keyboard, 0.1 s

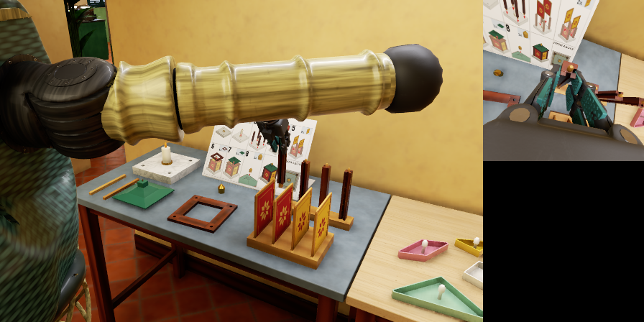R 129 470 1189, 29 80 53, 88 0 -48, 21. Base. Camera 718, 0 41 91, 100 0 0

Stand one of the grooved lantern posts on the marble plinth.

> a14 r2 w6 q3 x21
